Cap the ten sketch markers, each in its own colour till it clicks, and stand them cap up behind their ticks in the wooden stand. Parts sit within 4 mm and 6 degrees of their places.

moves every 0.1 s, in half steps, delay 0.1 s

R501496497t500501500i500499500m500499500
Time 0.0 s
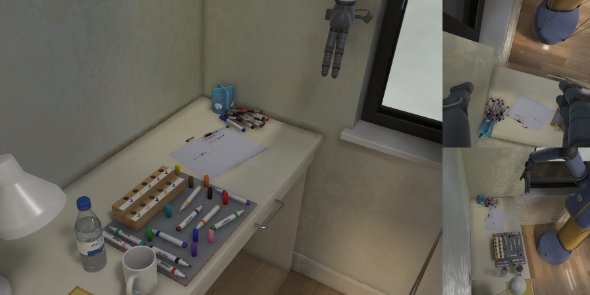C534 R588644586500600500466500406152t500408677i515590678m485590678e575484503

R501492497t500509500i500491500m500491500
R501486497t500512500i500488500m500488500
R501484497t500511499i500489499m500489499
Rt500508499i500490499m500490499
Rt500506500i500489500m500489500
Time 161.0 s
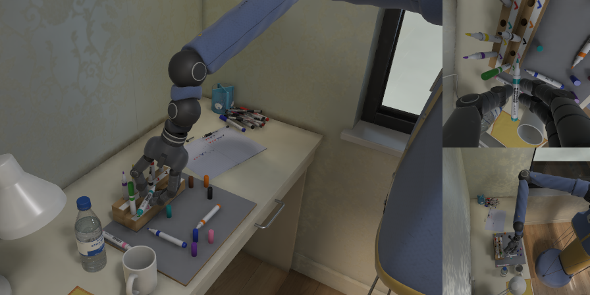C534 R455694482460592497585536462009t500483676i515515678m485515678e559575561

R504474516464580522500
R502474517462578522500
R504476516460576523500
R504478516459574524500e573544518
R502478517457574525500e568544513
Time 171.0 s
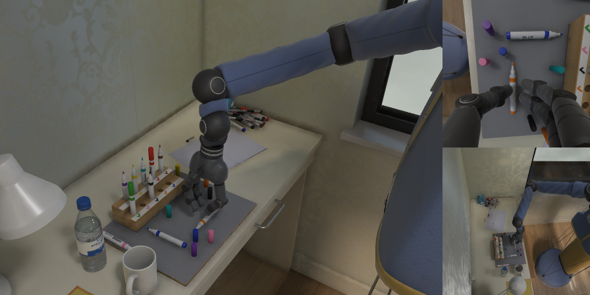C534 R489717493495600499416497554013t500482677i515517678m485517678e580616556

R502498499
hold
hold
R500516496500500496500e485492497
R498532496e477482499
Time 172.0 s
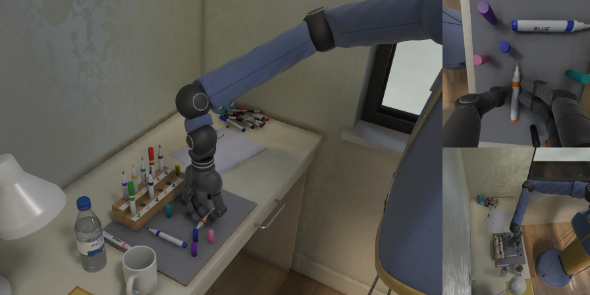C534 R489726493502600500415502553012t500482677i515517678m485517678e570609555

R502502499m500501500e504500503
Rt500499500
Rt500501500i500497501m500496500
Ri500496501
Rt500501500m500495500
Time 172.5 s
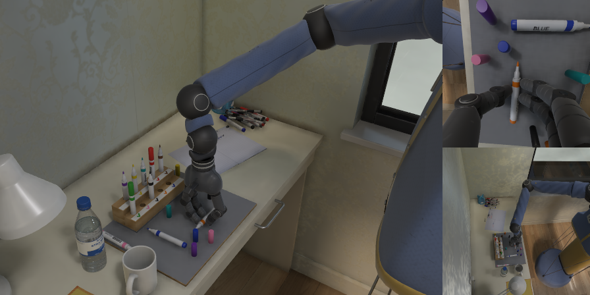C534 R489726493502600499415502553011t500482677i515516678m485515678e569608556

Ri500499500m500499500
Rt500505498i500498499m500498499
Rt500506497i500497498m500497498
R503500496t500506498
R503494496i500496499m500496499e496492502
R503486496m500496499e492478506
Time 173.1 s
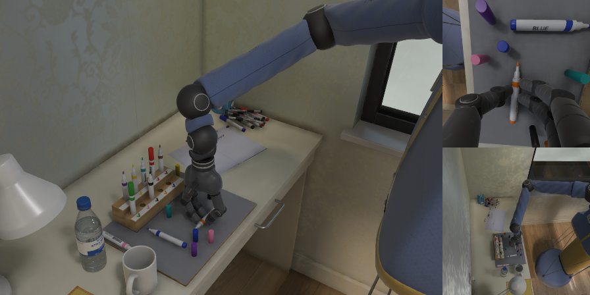C534 R489726493502600499415502553009t500483676i515515678m485514678e569607556

R501476497e490472507
R501472497e491468509
R501472497e494468510
R501476497e492472506
R501484497499500498500
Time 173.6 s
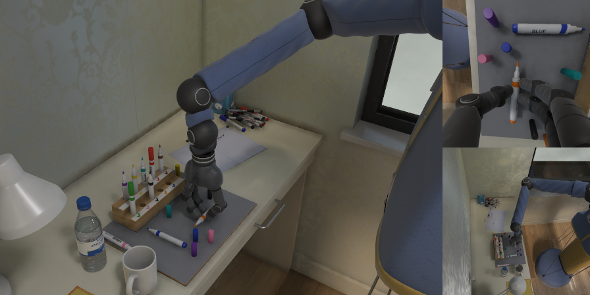C534 R489721493502600499415502553009t500483676i515515678m485514678e567600558

hold
hold
hold
R502492499496506514500
R502486499492516527500e585500536
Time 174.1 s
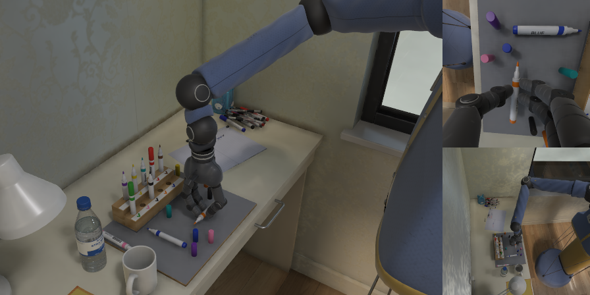C534 R489720492501600498415502553009t500483676i515515678m485514678e570598560

R506480503486524537500e621492548
R503476505482528546500e650498547
R498472510481530549500
R496470514480530547500
R492472515479530545500
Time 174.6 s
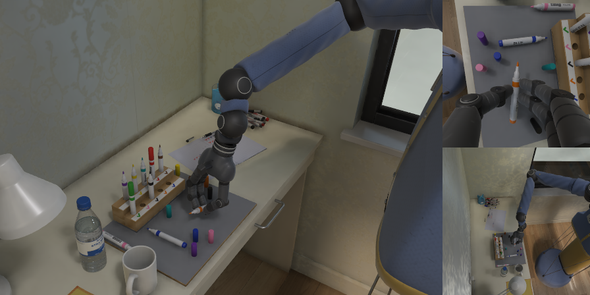C534 R488715494468594490431484571009t500483677i515515678m485514678e597598568

R486472516479530545500
R485472519481530544500
R483472523482528543500e594520493
R480474522482528543500e574524490
R476474524481530544500e557534483
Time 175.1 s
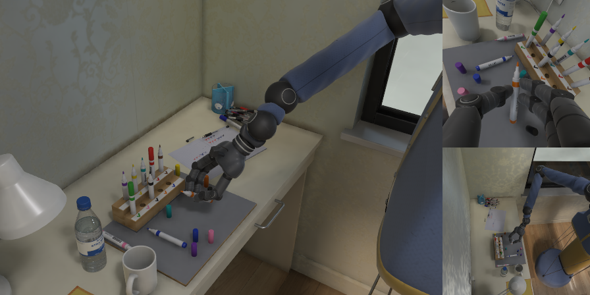C534 R483706500430570489464478591009t500483677i515515678m485514678e629604569

R470474525481532544500
R465476528483532545500
R459480529486534546500
R456484528487536548500
R451490526490536549500
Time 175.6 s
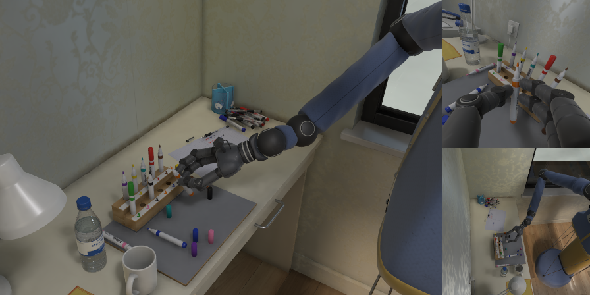C534 R472699508407537504499487599009t500483676i515515678m485514678e633621561

R447496524492538549500e451624424
R453502518496536543500e444618421
R465508512500528534500e452598426
R480506506501518522500
R494500501501510511500
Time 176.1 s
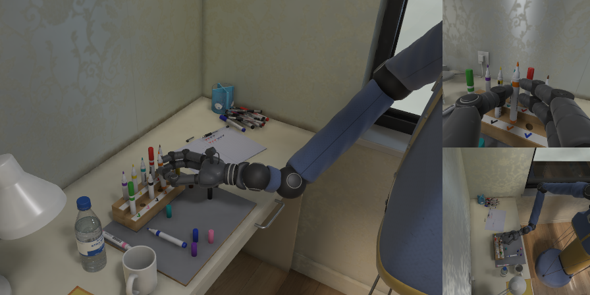C534 R461699514404506527527498596009t500483676i515515678m485514678e623644546

hold
hold
R500500496
R500506496
R500510496
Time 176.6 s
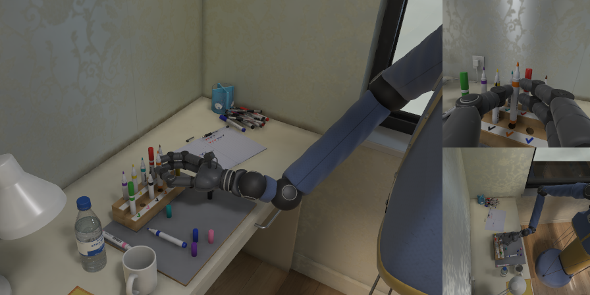C534 R460699515405501531531499595009t500483676i515515678m485514678e621648543

R501508497501500502500
R501506497
R501508497
R501508497
R501506497
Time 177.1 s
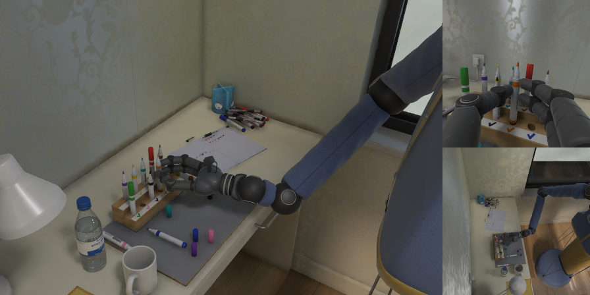C534 R460703514405501532532499595009t500483676i515515678m485514678e621650541

R501504497
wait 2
R501498497
hold
R501500497
R501508497
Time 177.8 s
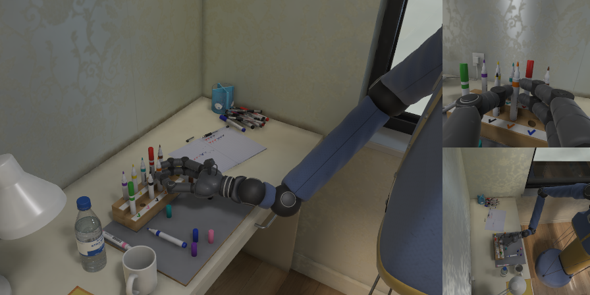C534 R460704514405501532532499595009t500483676i515515678m485514678e621650540

R501518497e494504497
R501520497
R501518497
R502512499
R502508499t500503499i500497499
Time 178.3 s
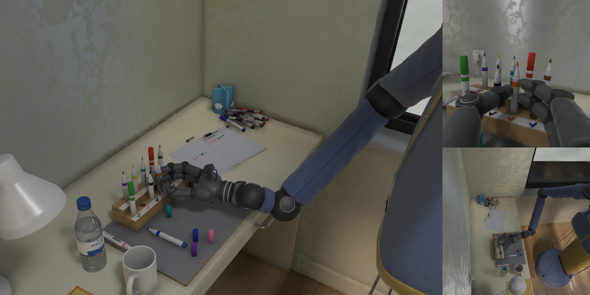C534 R460709514405501531531499595009t500483676i515515678m485514678e619652539

R501502497t500501500i500499500m500499500
Rt500499500i500501500m500501500
Rt500498500i500502500m500502500
Ri500502500m500502500
Rt500499500i500502500m500502500
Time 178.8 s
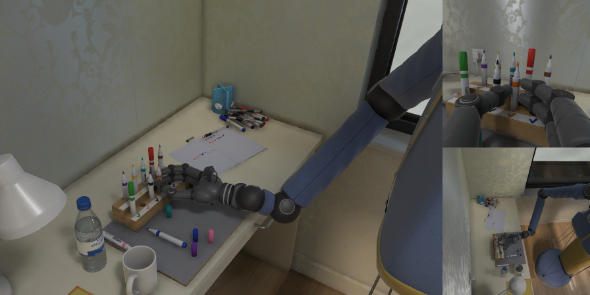C534 R460710514405501532532499595012t500481677i515516678m485515678e619653538

Rm500502500
hold
hold
R504496495507500496500t500501500i500499500m500499500
R509496495515498490500m500499500
R517496493526496484500e506474524
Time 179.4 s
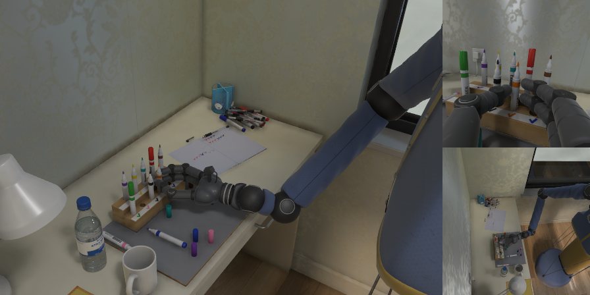C534 R460710514405501532532497595014t500481677i515518678m485517678e620653538

R523496492536492478500e508466532
R525494487548488472500e511458537
R528496485559486466500e513452541
R526494481567482464500e509446543
R525494480571478462500e507444544
